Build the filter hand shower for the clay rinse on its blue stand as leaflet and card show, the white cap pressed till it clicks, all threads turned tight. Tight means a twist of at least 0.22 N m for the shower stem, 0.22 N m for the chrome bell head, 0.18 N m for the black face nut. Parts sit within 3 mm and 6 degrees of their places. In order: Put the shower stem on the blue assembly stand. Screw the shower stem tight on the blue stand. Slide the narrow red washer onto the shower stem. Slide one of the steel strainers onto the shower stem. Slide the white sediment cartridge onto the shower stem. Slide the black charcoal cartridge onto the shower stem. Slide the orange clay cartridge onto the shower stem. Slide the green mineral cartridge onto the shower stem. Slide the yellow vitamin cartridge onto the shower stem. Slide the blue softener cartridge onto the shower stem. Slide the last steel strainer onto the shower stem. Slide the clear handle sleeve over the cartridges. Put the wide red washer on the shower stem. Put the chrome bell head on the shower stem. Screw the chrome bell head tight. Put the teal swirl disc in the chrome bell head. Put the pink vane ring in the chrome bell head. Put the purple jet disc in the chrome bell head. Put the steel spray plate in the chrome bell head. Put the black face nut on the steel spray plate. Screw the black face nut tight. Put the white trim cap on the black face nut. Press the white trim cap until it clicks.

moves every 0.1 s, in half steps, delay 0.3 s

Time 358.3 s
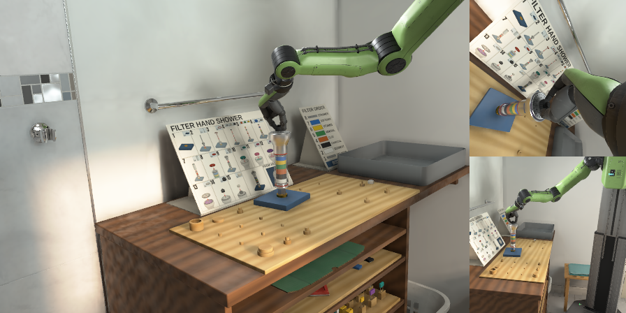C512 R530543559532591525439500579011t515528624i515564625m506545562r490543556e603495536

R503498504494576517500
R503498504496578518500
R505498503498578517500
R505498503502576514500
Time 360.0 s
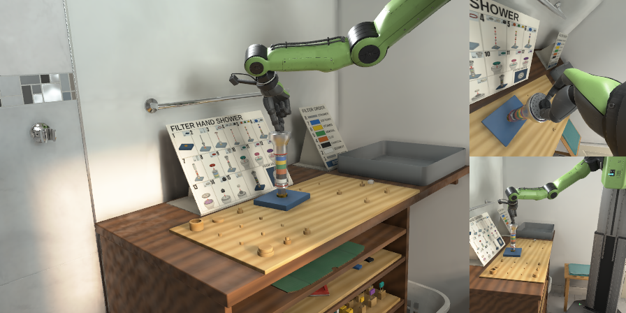C512 R530543559517598493541500591012t515528624i515565626m506545562r490543556e585488526

R497500496499410484500t500496500i500504500m500499505r500498504
R496500494503408481500m500498507r500499505
R496502494506408478500m500498508r500499505
R497502492509410478500m500500506r500499505
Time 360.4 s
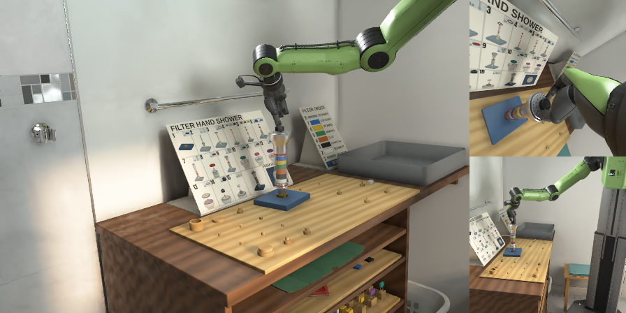C512 R530543559523597498510500600016t515526624i515568626m506545562r490543556e591492529

R498502490515410478500m500500503r500499505
R500502491519410480500m500500502r500499504
R503504490521412484500m500500502
R505506489524412487500
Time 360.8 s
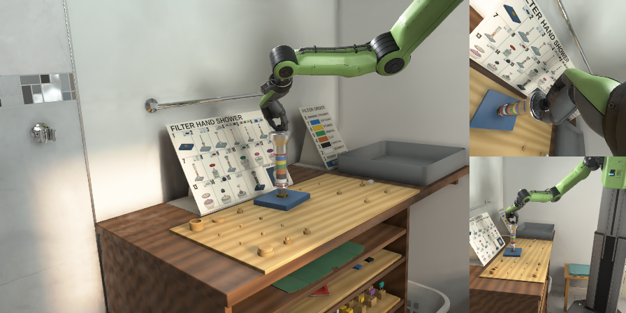C512 R530543559532591525440500580019t515523624i515572626m506543571r490541563e602495535

R506504492526412493500m500501502
R507504495524412496500
R511504496520414501500
R512504499508420502500
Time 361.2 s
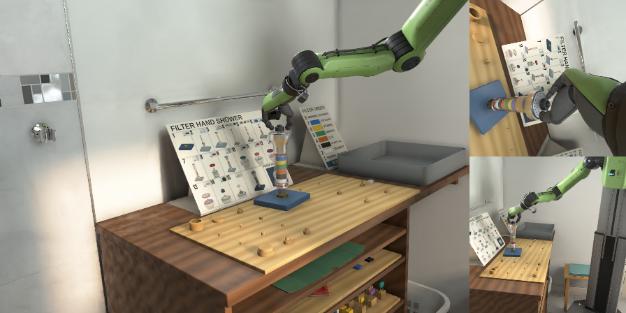C512 R530543559519583553406500535019t515523624i515572626m506543573r490541566e615494544

R510502503496430500500
R506500505485442495500
R505498504479456488500
R503498504479470488500
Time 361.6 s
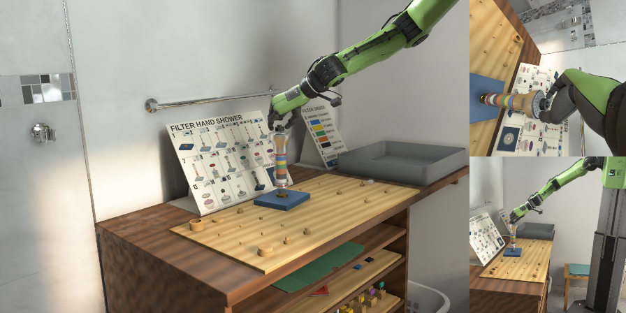C512 R531543558478574563405500467020t515523624i515572626m506544574r490541566e626478559

R501498503487486491500
R499498502495496497500
hold
hold
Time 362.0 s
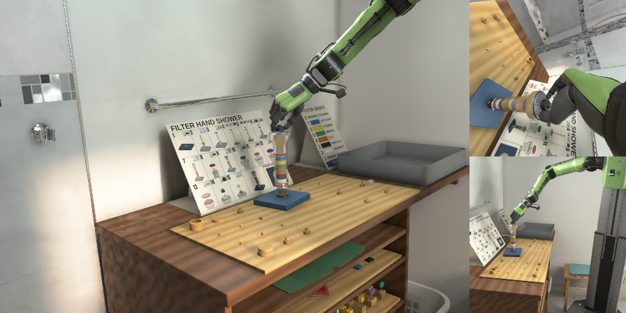C512 R531543558467583545419500442020t515523624i515572626m506544574r490541566e619455566

Rt500503501i500495500
Rt500504501i500494500
Rt500504500i500494500
Rt500506500i500494500
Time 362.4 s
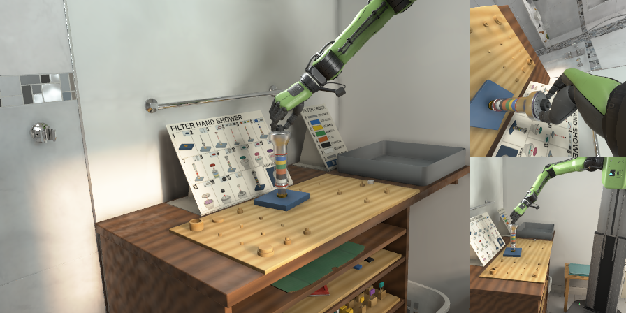C512 R531543558467584544419500441020t515523624i515572626m506544574r490541566e618454566

Rt500506500i500494500
Rt500503499i500496499
Rt501509497i502490496m500500498r500500498
Rt502515495i503484494m500500497r500500497
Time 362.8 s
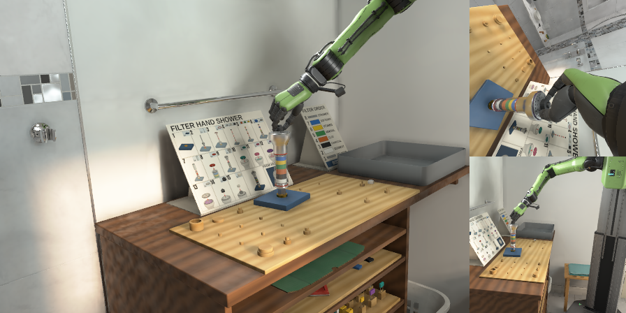C512 R531543558467583544419500441013t515527625i515566626m506544574r490541566e618454566

Rt502517495i503482494
R501500498504504502500t501517495i502483495m500500497r500500497
R501500498509510504500m500500497r500500497
R502500496515526510500m500500497
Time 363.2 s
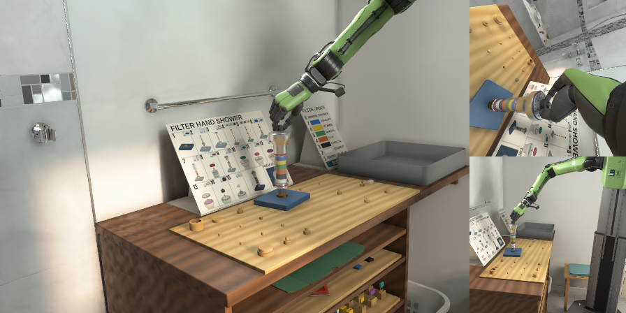C512 R531543559467583544419500441011t515528624i516564625m507544572r490541563e618454566

R498502495521542512500m500500497r500500497
R495502496516558508500
R491500496506570501500i503482494m500500497r500501497
R487498498494582499500
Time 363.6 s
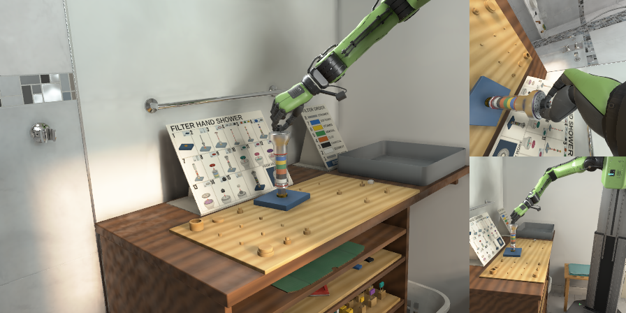C512 R531543559470578555412500452010t515529624i515565626m507544569r490541560e622459566

R487496503483590498500t501515496i503482494m500500497r500501498
R490494506474592503500
R494494508473592509500
R496494509473592514500t503516495m500501498r500501499
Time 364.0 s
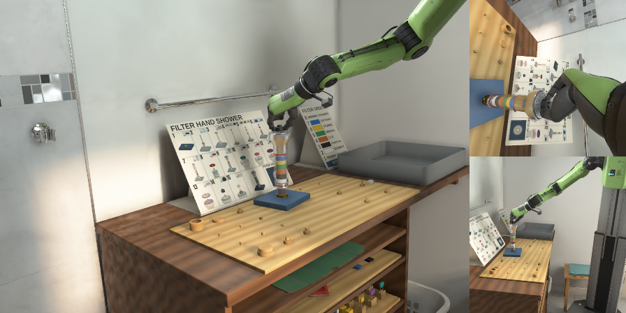C512 R530543558501577563400499502010t515529624i515565626m507544565r490542557e624486553

R497494510476592517500
R500494509481592520500
R503496508485594522500
R503496508491594522500
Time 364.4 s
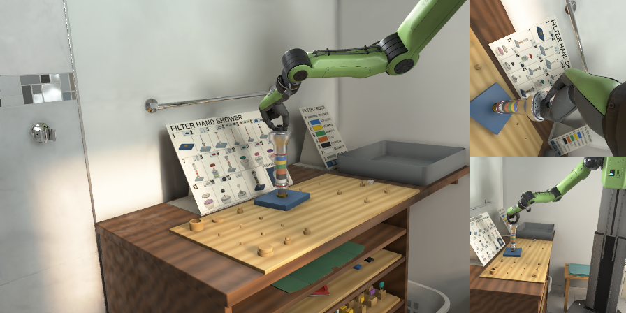C512 R530543558529589536423500563011t514529624i515565625m507544563r490542556e610496540

R504496506496594522500
R506496505498596521500
R505496504502594519500
R504498502505582513500
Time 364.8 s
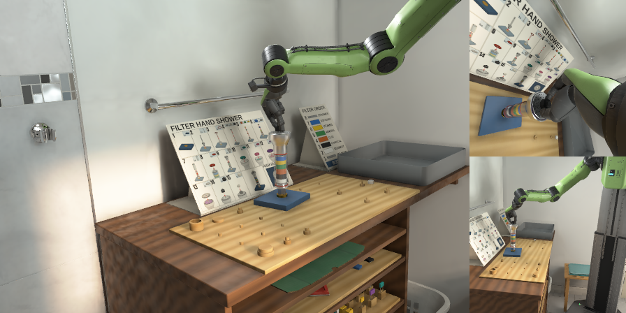C512 R530543559529595506478501597011t515529624i515565625m507545562r490543556e597494532

R504498502505564509500
R504498502505538504500
hold
R502498501
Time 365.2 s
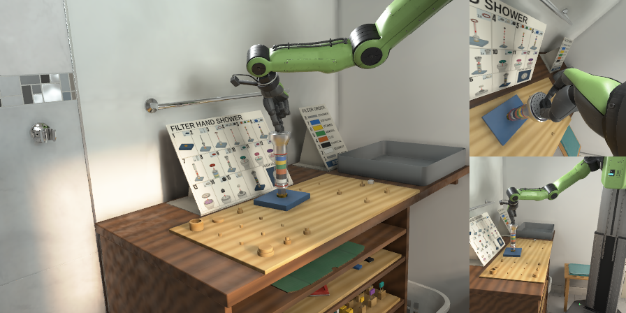C512 R530543559517598492538501592010t516530624i515565625m507545562r490543556e586490527

hold
Rt500511497i501486496
Rt500504499i501495499
R500498500500498500500t500499500i500501500
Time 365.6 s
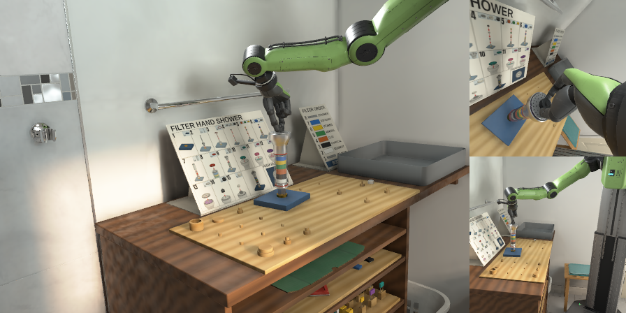C512 R530543559516598491548500588011t516529624i516565625m507545562r490543556e583487525

R500498500500490500500t500498500i501502500
R499500502500478500500t499496500i500503500
R499500502498450495500t499495500i500503500
R497500501496424489500t499495500i500503499m500499505r500498504
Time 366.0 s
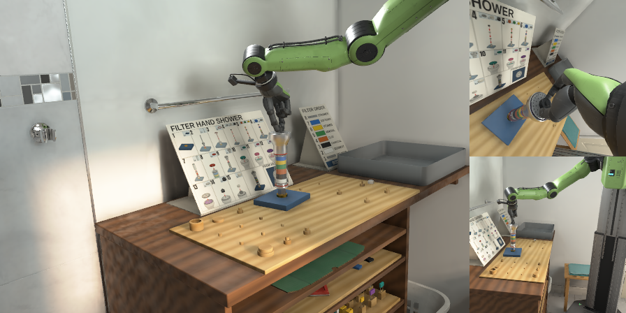C512 R530543559516598491547500589012t517529624i515568626m507545562r490543556e583487525

R498502499499410484500m500499506r500497506
R497502496501408480500i500501500m500501507r500498508
R496502494505408480500m500500506
R497500492508410479500m499500505r500500504
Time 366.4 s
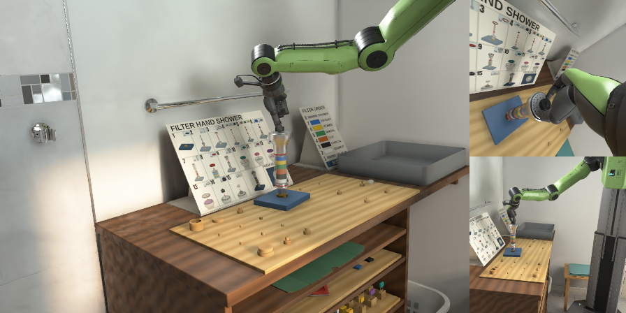C512 R530543559524597498507500600019t516524624i515571625m507544565r490542557e590491528

R498502490513410478500m499499504
R500504491517410479500r500500502
R502504492522410482500
R504504491525410486500m500500501
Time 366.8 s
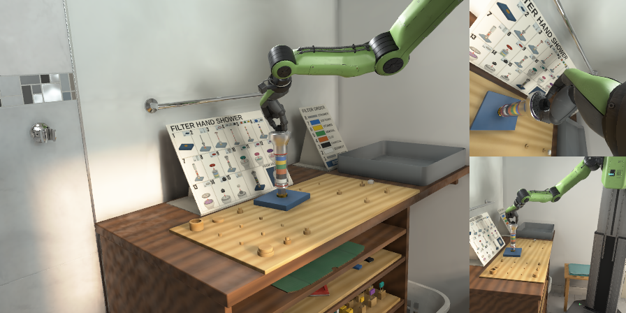C512 R530543559532593518451500587020t516523624i515572626m507544572r490540564e601495535

R506504492527410491500
R508506493525412494500
R510506494521414499500
R510504498513416502500
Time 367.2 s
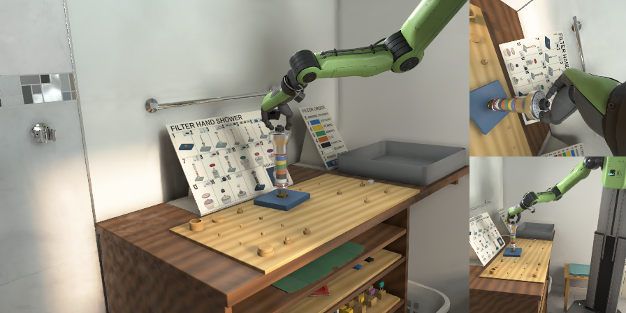C512 R530543559521584551408500539020t516523624i515572626m506544574r490540566e614494543

R510502503499426502500
R509500504487438496500
R506500505482454491500
R501498503481468489500
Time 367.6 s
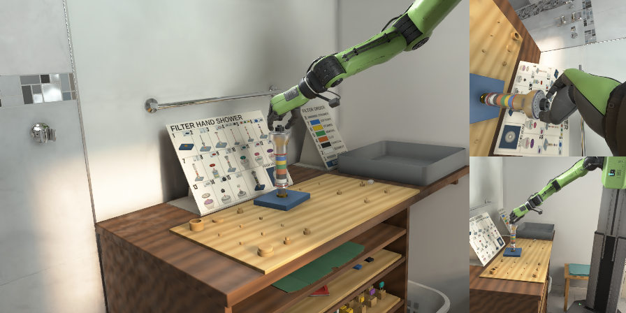C512 R530543558480574565404500470020t516523624i515572626m506543574r490540566e626480557

R499498502488484492500
hold
hold
R501498503
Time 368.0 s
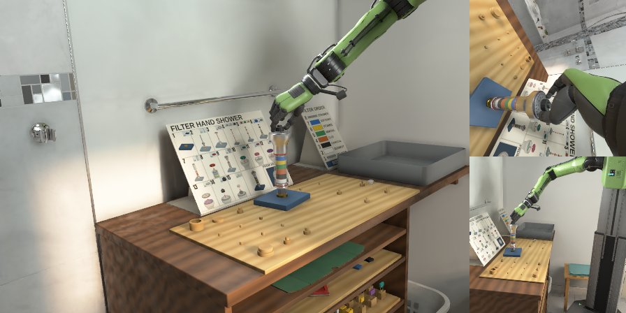C512 R531543558467582547418500443020t516523624i515572626m506543574r490540566e621457566

hold
Rt499503501i499495500
Ri499494500
Rt500504500i500494500
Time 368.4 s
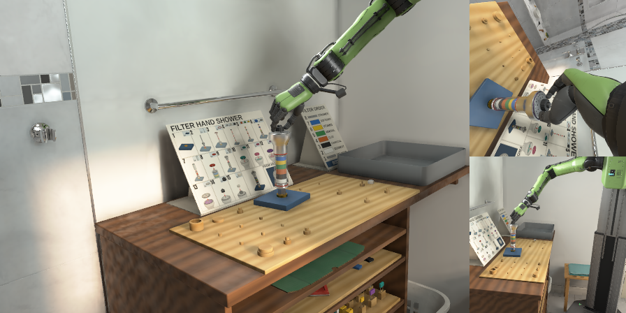C512 R531543558467582546418500442020t516523624i515572626m506543574r490540566e619455566

Rt500506500i500493500
Rt500506500i501493500
Rt500505500i500498500
Rt500504499i501493498
